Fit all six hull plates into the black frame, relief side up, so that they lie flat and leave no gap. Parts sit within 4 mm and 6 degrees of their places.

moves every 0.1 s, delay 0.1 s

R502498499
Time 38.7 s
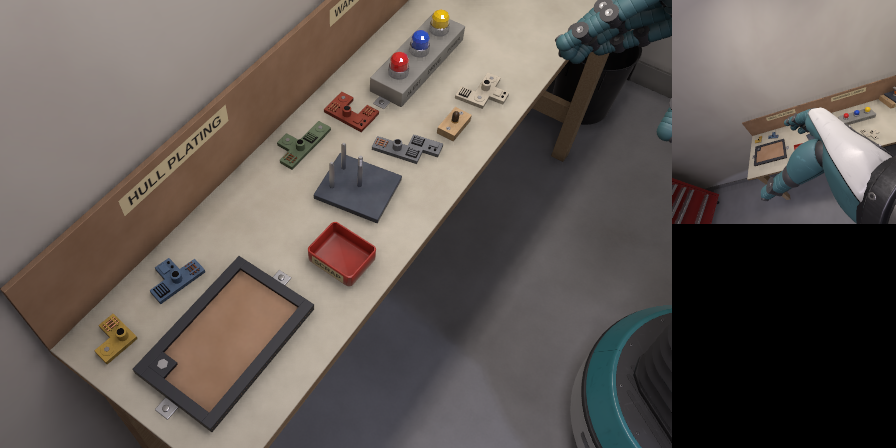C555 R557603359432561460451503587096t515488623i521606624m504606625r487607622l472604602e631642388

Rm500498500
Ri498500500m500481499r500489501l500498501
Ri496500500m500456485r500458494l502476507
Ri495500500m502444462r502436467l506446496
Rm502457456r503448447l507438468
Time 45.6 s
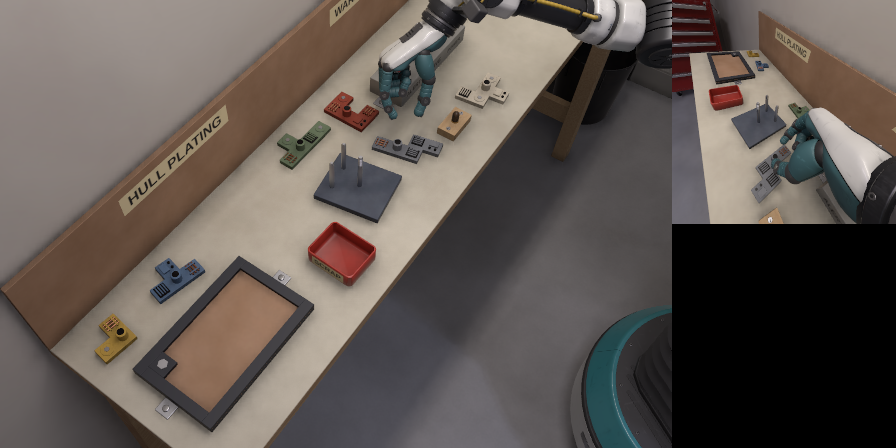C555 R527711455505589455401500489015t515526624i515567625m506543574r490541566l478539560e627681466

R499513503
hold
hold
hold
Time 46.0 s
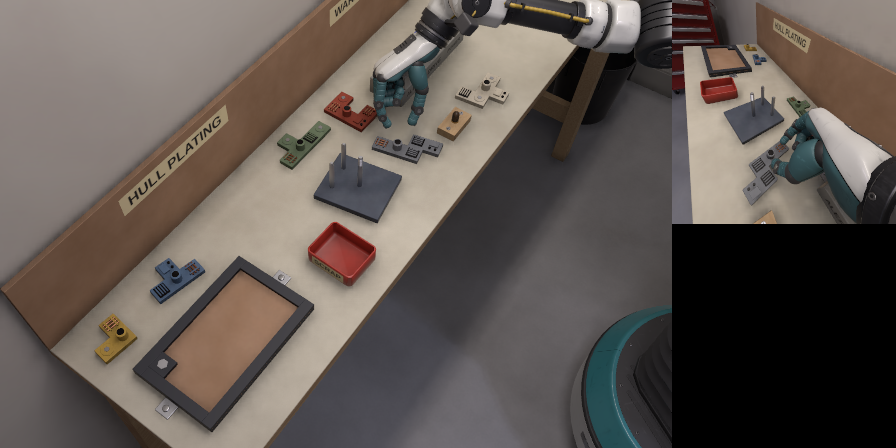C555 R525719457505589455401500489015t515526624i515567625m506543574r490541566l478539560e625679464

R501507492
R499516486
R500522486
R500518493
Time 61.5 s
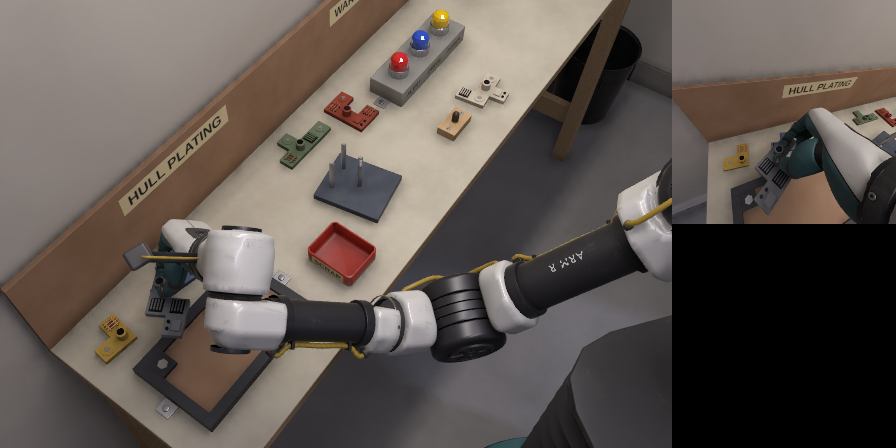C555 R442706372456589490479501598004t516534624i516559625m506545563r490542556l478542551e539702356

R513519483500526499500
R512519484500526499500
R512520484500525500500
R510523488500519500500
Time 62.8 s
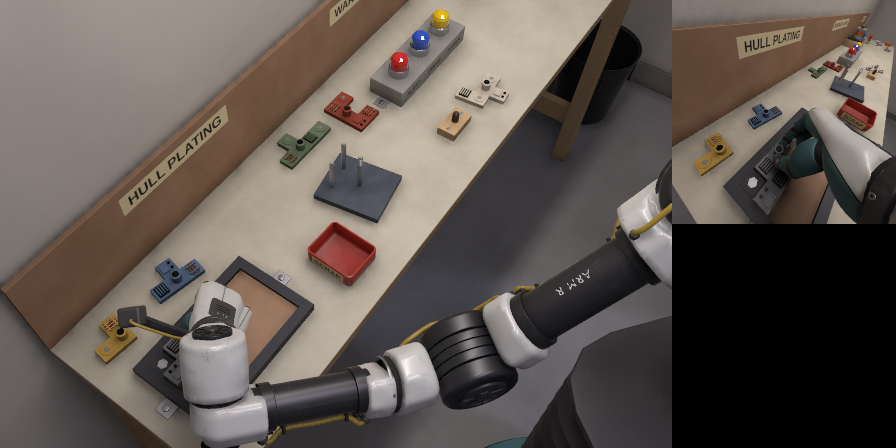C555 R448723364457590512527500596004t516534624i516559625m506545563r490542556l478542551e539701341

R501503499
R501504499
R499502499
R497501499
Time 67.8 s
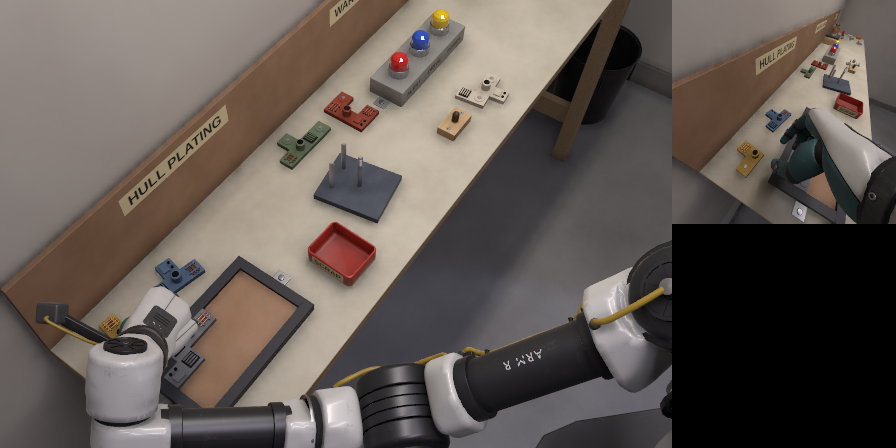C555 R433714359460589520546501589015t515526624i515568626m507544574r490541566l479539559e516695321

B527525482
B518517488
B509508494
hold
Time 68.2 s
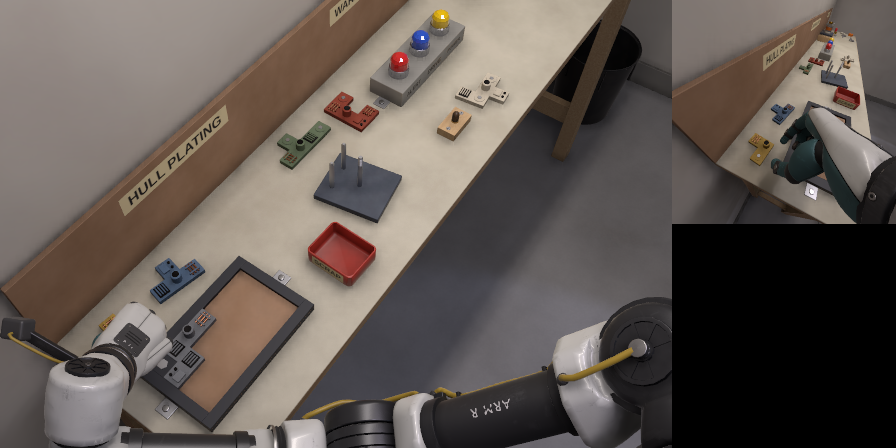C555 R426714354462589523552500586015t515526624i515568626m507544574r490541566l479539559e508696312

hold
hold
hold
hold
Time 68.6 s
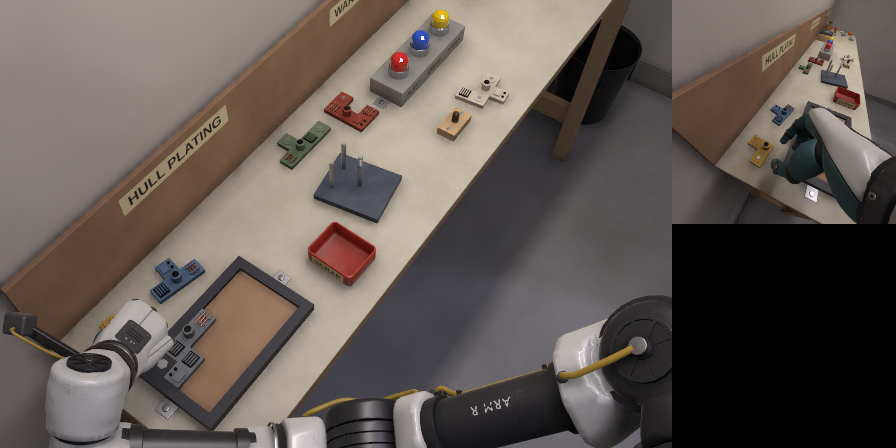C555 R427714355461589522552501585015t515526624i515568626m507544574r490541566l479539559e508695312

hold
hold
hold
R500503508500506500500
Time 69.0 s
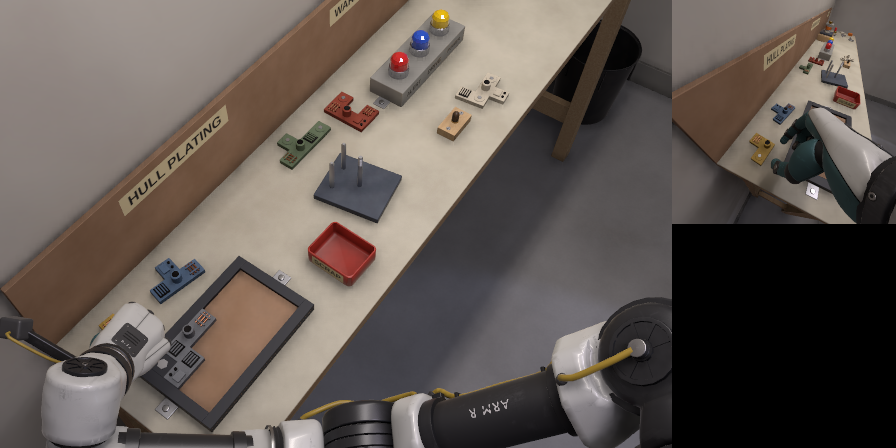C555 R426714354462590523552501585015t515526624i515568626m507544574r490541566l479539559e507695312

R499507515500511500500
R498511518500514499500
R499512514500512499500
R500508508500508500500
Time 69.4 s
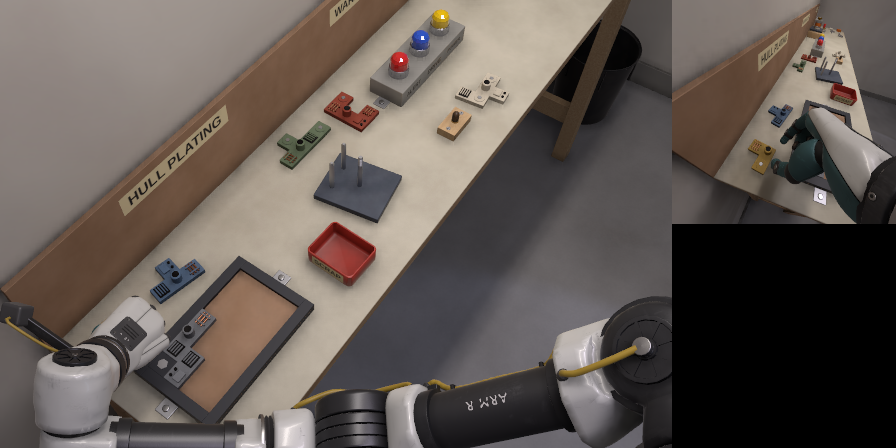C555 R426717359465590527561501579015t515526624i515568626m507544574r490541566l479539559e504691314

hold
hold
hold
hold
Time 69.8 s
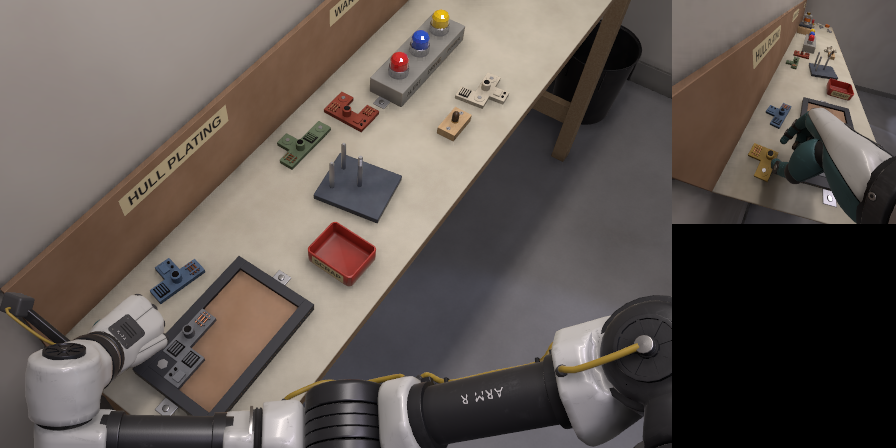C555 R425719361467590529567501574015t515526624i515568626m507544574r490541566l479539559e502689315

R497507505
R493515510
R494520509
R497518504
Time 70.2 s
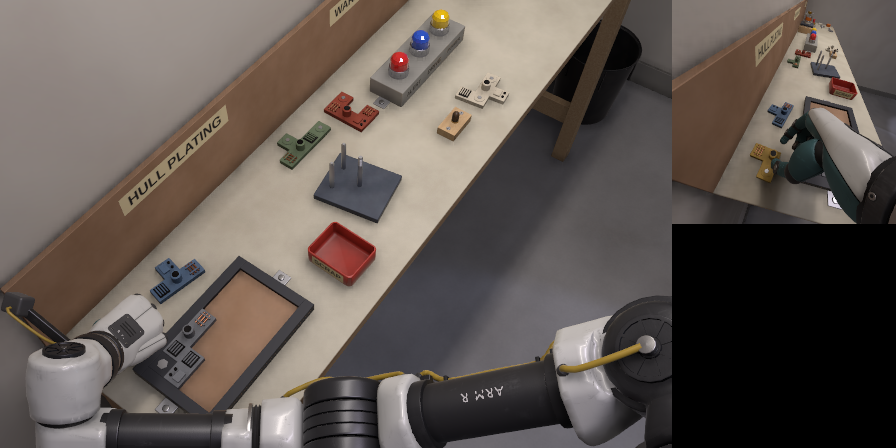C555 R424722363467590529567500574015t515526624i515568626m507544574r490541566l479539559e501687316

R500511500
hold
Rt499500500
Rt499504500i500494500
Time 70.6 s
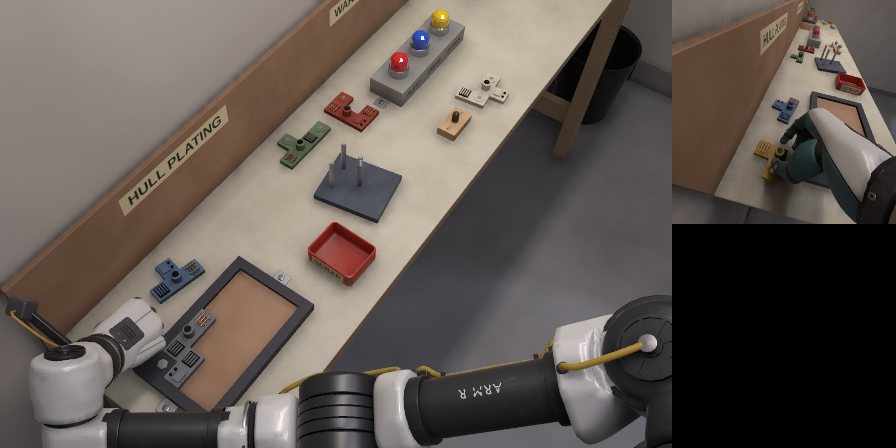C555 R423727365467590529567501574015t516526624i515568626m507544574r490541566l479539559e501686316

hold
Ri500494500
Rt499504500i501494500
Rt499504500i501494500
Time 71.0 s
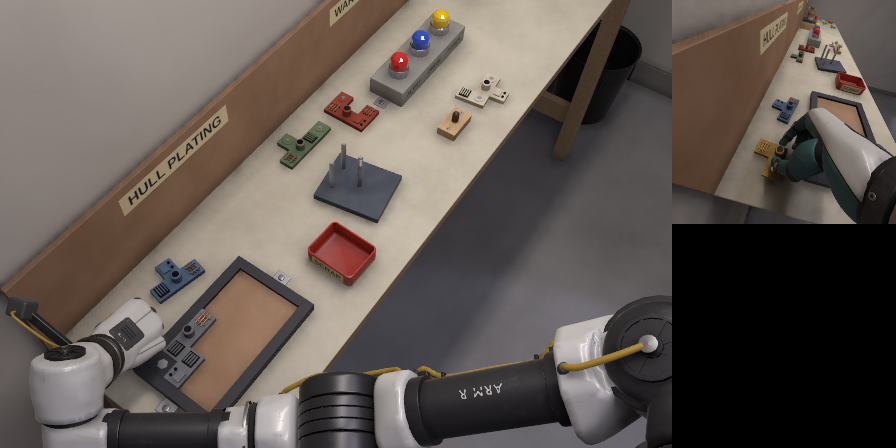C555 R423727365466590529567501575009t516529624i515563626m507544574r490541566l479539559e500686316

Ri500499499
Rt499502500
Rt500504499i501494498
Rt501507498i502488498m500500497r500500497l500501498
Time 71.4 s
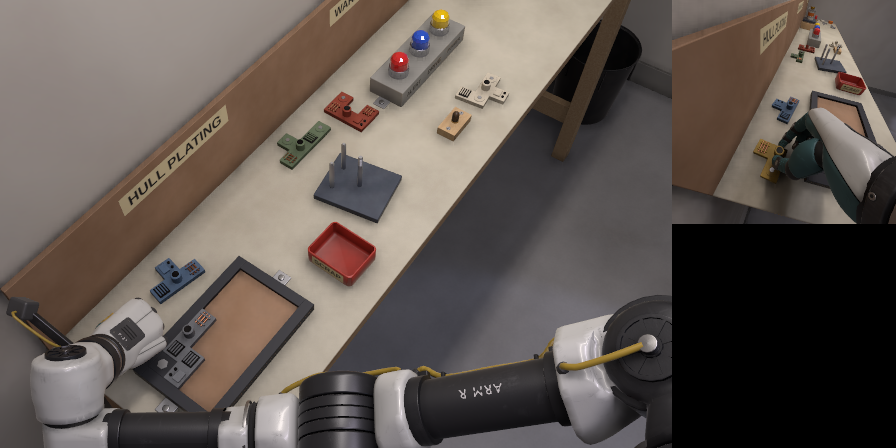C555 R423728365467590529567501575006t516531625i516561625m507544574r490541566l479539559e501686316

Rt501509497i502487497l501500497
Rt501510497m500500497
Rt500511497m500500497r500500497l501500498
Rm500500497l500500498
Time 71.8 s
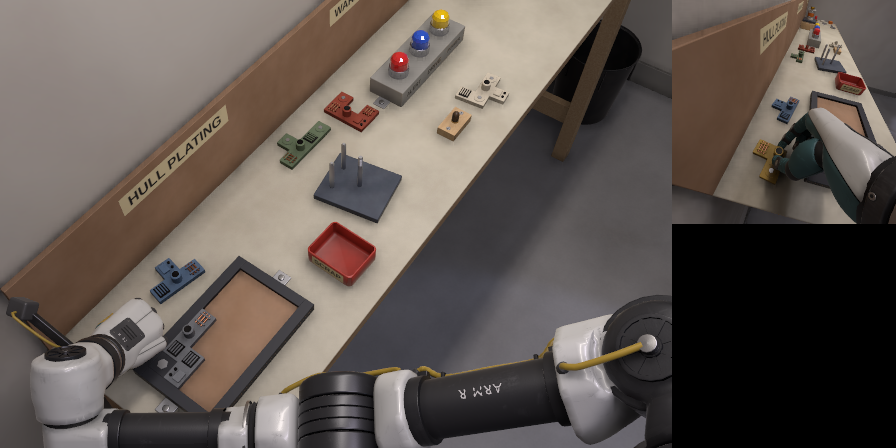C555 R423728365467590529567501575004t516531624i516557626m507544572r491541563l479539557e501686316

Rt501511497m500500497r499500497l500500498
Rm500500497r499500497l500500498
hold
R502491499501499500500m500500497r500501497l500501498
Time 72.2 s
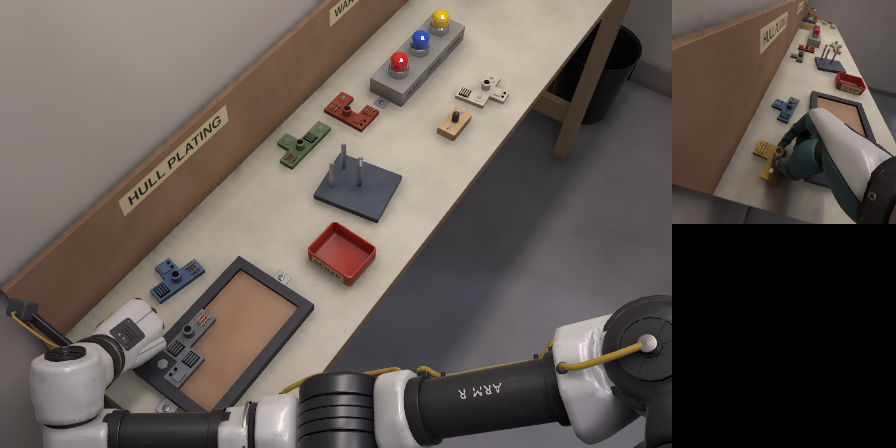C555 R423728365467590529567500575005t515531624i516557625m507544567r490540559l479539554e501686316

R502480499501496500500
R503475499500489500500m500500497l500501498
R504478499500481500500
R506485499500475500500m500501498r500501499l500501499
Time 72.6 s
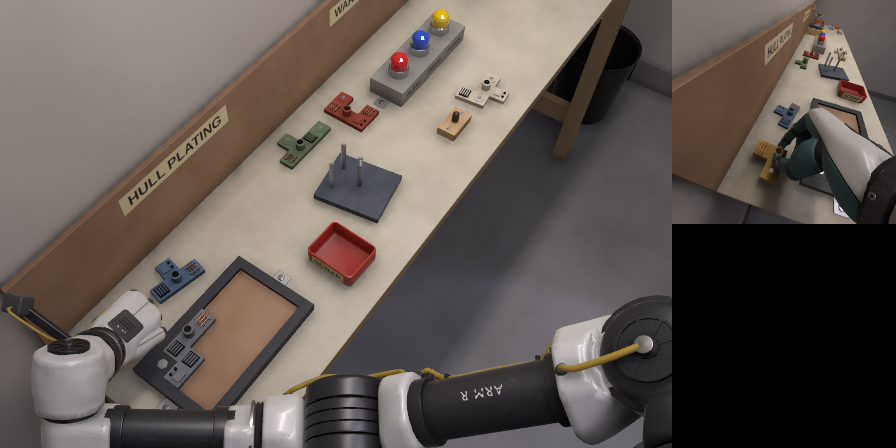C555 R423722364464590526560500580005t516531624i516557626m507544564r490541557l478540552e502689317

R506488499500473500500
R506490498500472500500
R506492497500472500500t502512497r500501499
R507493497501473500500
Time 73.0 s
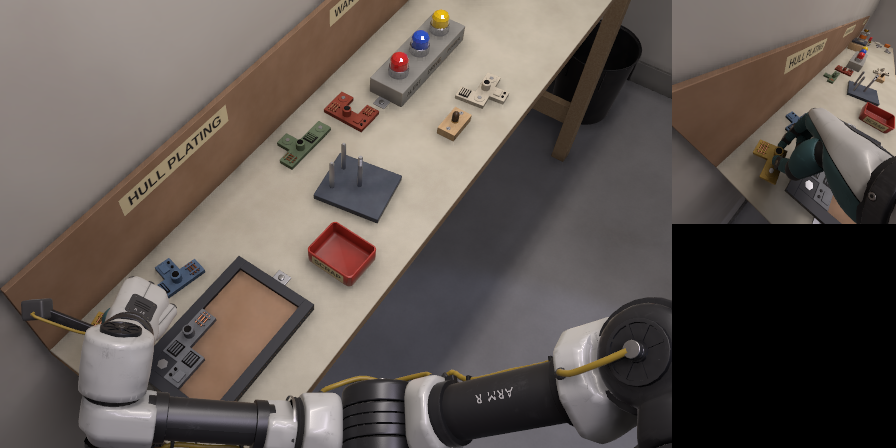C555 R425718363458590512528500596005t516531624i516557626m507545563r490542556l478541551e512700320

R508494497501473500500
R509496495500472500500
R509497495500472500500
R509497495500472500500
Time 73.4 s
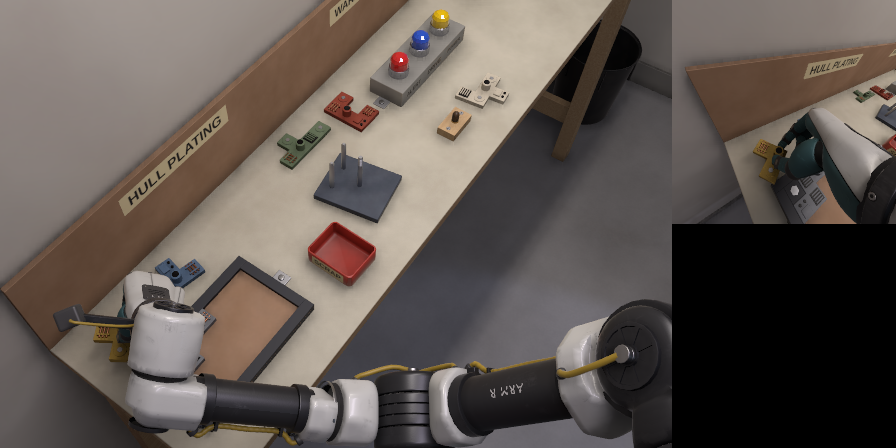C555 R428717362457590496491500600005t516532624i516557626m507545563r490543556l478541551e522707326

R509498495500472500500
R509498495499472500500
R509498495499473500500
R508498494500473501500
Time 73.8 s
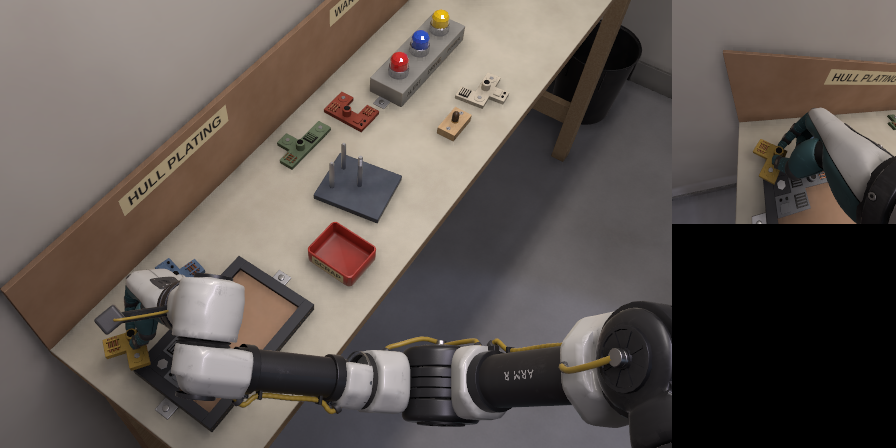C555 R431717360461590481456500590005t516532624i516557626m507545563r490543556l478541551e531711337

R508498494500472501500
R509498494500472500500
R509498495500472500500
R508498494500472500500
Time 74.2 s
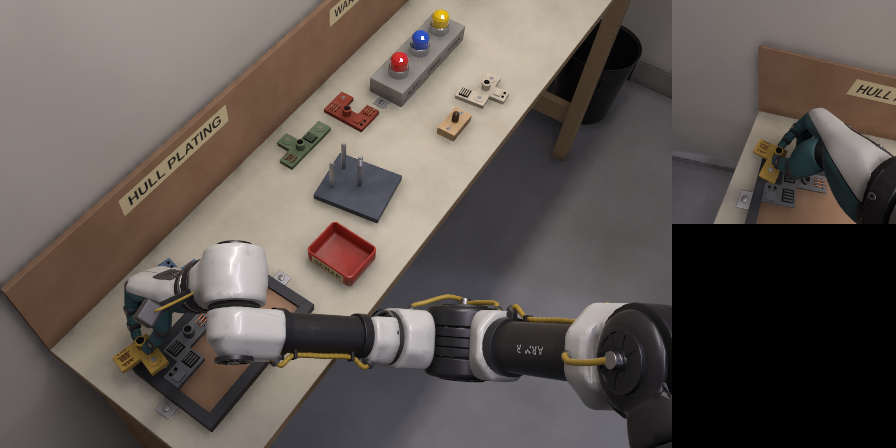C555 R434717357470590468426500568005t516532624i516557626m507545563r490543556l478541551e539709351

R508498494499473500500
R508498494499473500500
R508498494499473500500
R507498494500472500500
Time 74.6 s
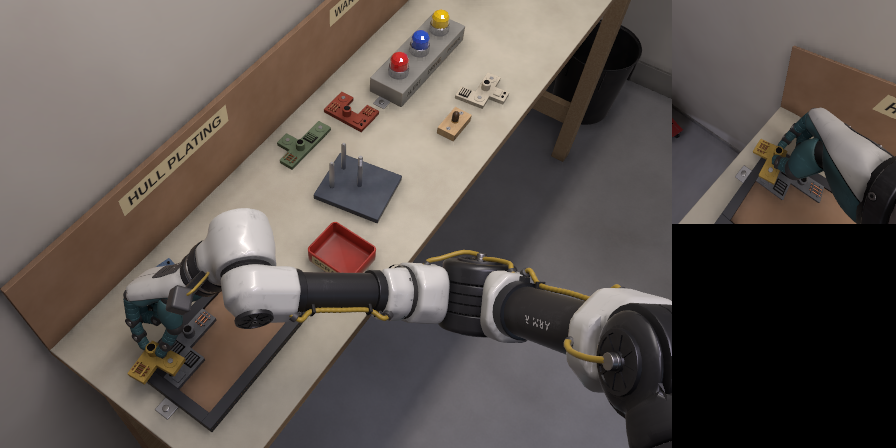C555 R437717355484590459407500537005t516532624i516557626m507545563r490543556l478541551e544702364

R507498493500472500500
R507498493500472500500
R508498493500472500500
R507498493500472500500
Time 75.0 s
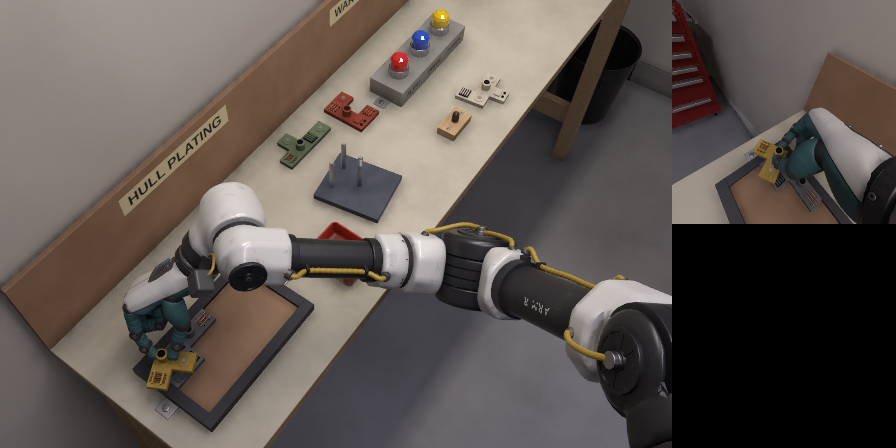C555 R440717353498590457400500506005t516532624i516557626m507545563r490543556l478541551e543696370

R508499492500472500500
R507499492500472500500
R508498491500472500500
R508498491500472500500
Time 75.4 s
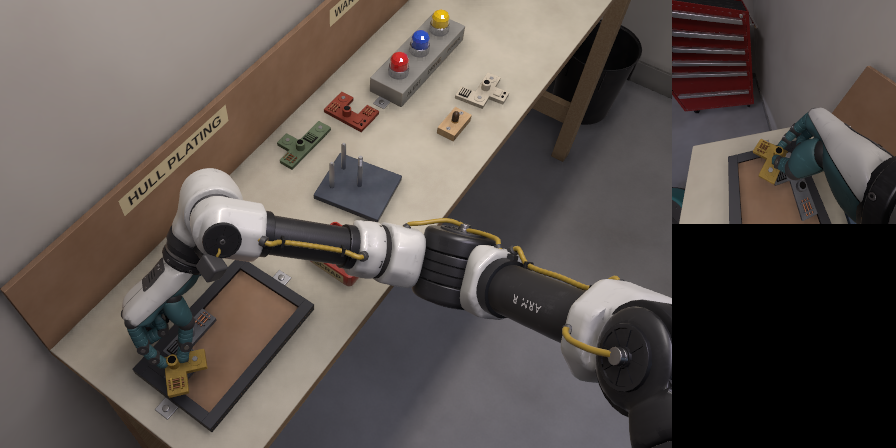C555 R444717350516590459406500465005t516532624i516557626m507545563r490543556l478541551e537693369

R508498492500472499500
R508498492500473499500
R508498491500473500500
R508500492500475500500
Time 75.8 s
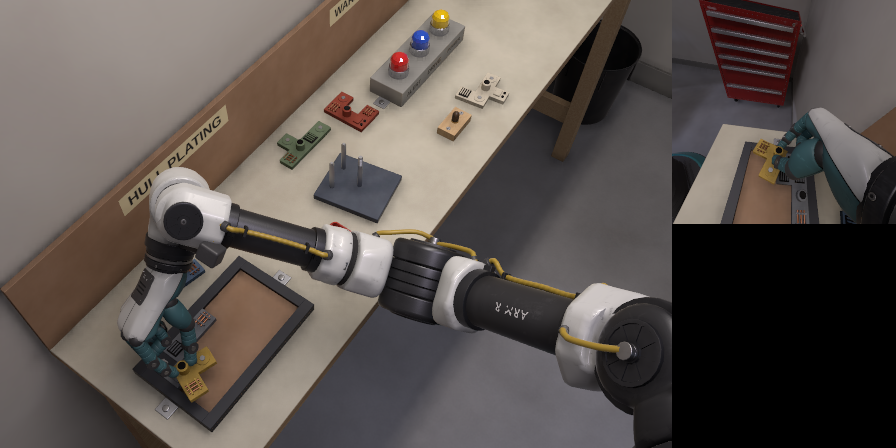C555 R447717348530590467425501434005t516532624i516557626m507545563r490543556l478541551e526691363

R507502493500479500500
R505503495501487500500
R503502497501494500500
hold
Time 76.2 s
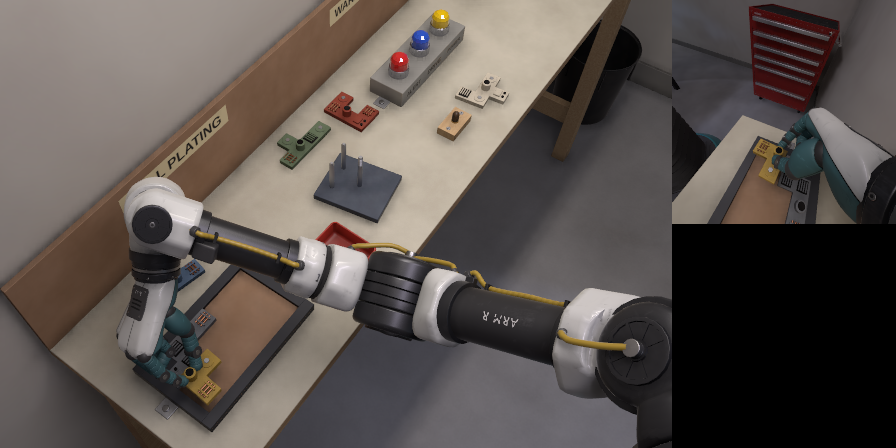C555 R449719346537590476444501417005t516532624i516557626m507545563r490543556l478541551e518689357

hold
hold
R497502497500497500500
R494506494500495500500
R495508493500495500500
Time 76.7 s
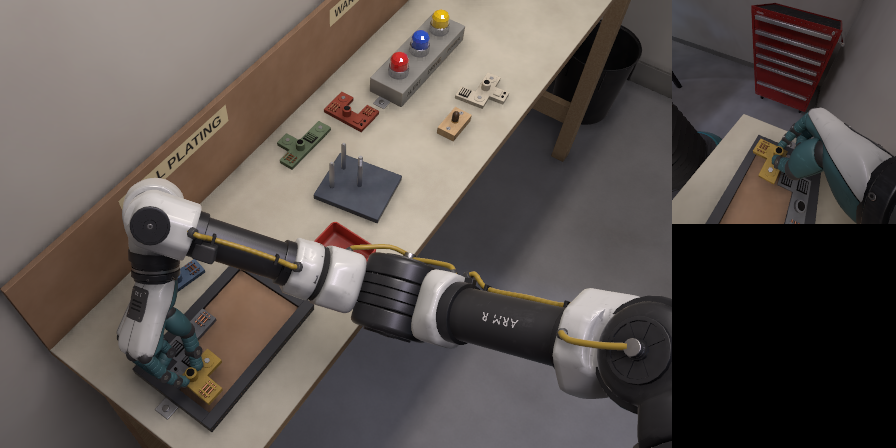C555 R449719346537590476445501417005t516532624i516557626m507545563r490543556l478541551e517689355

R499508496
R502505499
hold
hold
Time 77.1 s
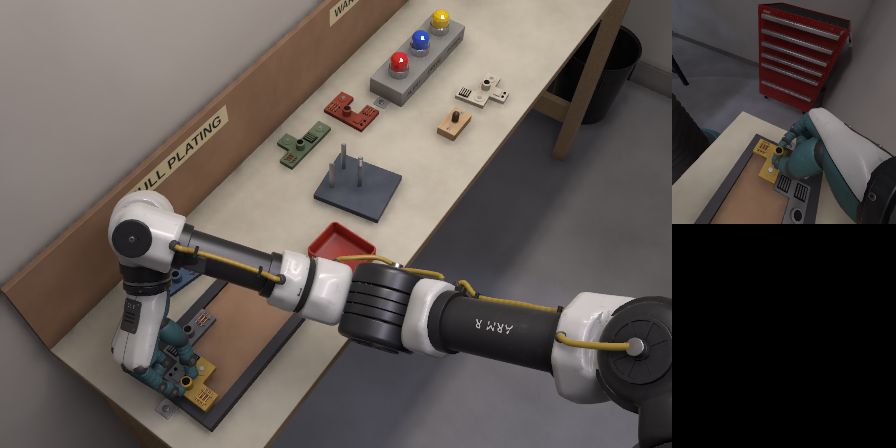C555 R447723344539590478449501414005t516532624i516557626m507545563r490543556l478541551e514688352

hold
hold
R500498499
hold
R501500499
